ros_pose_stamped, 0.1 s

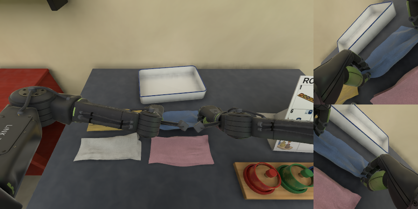R 432 -194 42, 9 3 -100, 99 13 9, 0, tips 16 42 123, 21 55 125, 4 52 125, -13 48 121, -28 50 110. L 438 -7 40, 10 -1 -100, -99 12 -10, 0, tips 16 -42 123, 21 -56 125, 4 -56 124, -13 -52 122, -28 -54 109. Base. Head 0 50. Camera 99 -2 571, 64 0 -77, 0 -100 0
right_pose: {position: {x: 0.4317, y: -0.1942, z: 0.0421}, orientation: {x: 0.658, y: 0.752, z: 0.039, w: 0.026}}
right_gripper: {position: 0.0000}
right_thumb: {thumb_x: 0.0156, thumb_y: 0.0416, thumb_z: 0.1234}
right_index: {index_x: 0.0213, index_y: 0.0547, index_z: 0.1253}
right_middle: {middle_x: 0.0041, middle_y: 0.0519, middle_z: 0.1246}
right_ring: {ring_x: -0.0127, ring_y: 0.0485, ring_z: 0.1214}
right_little: {little_x: -0.0277, little_y: 0.0503, little_z: 0.1095}
left_pose: {position: {x: 0.4385, y: -0.0065, z: 0.0401}, orientation: {x: -0.664, y: 0.746, z: -0.036, w: 0.033}}
left_gripper: {position: 0.0000}
left_thumb: {thumb_x: 0.0162, thumb_y: -0.0424, thumb_z: 0.1226}
left_index: {index_x: 0.0213, index_y: -0.0564, index_z: 0.1254}
left_middle: {middle_x: 0.0042, middle_y: -0.0564, middle_z: 0.1241}
left_ring: {ring_x: -0.0126, ring_y: -0.0517, ring_z: 0.1218}
left_little: {little_x: -0.0276, little_y: -0.0539, little_z: 0.1088}
base: {forward: 0.0000, left: 0.0000, turn_left: 0.000}
head: {pan: 0.000, tilt: 0.873}

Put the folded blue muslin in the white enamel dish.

right_pose: {position: {x: 0.4347, y: -0.1942, z: 0.0566}, orientation: {x: 0.658, y: 0.752, z: 0.039, w: 0.026}}
right_thumb: {thumb_x: 0.0175, thumb_y: 0.0577, thumb_z: 0.1169}
right_index: {index_x: 0.0203, index_y: 0.0439, index_z: 0.1212}
right_middle: {middle_x: 0.0044, middle_y: 0.0474, middle_z: 0.1226}
right_ring: {ring_x: -0.0127, ring_y: 0.0492, ring_z: 0.1214}
right_little: {little_x: -0.0275, little_y: 0.0511, little_z: 0.1095}
left_pose: {position: {x: 0.4416, y: -0.0063, z: 0.0551}, orientation: {x: -0.664, y: 0.746, z: -0.036, w: 0.033}}
left_thumb: {thumb_x: 0.0173, thumb_y: -0.0564, thumb_z: 0.1165}
left_index: {index_x: 0.0203, index_y: -0.0457, index_z: 0.1214}
left_middle: {middle_x: 0.0044, middle_y: -0.0533, middle_z: 0.1228}
left_ring: {ring_x: -0.0126, ring_y: -0.0522, ring_z: 0.1218}
left_little: {little_x: -0.0270, little_y: -0.0534, little_z: 0.1088}
base: {forward: -0.0001, left: 0.0000, turn_left: 0.000}
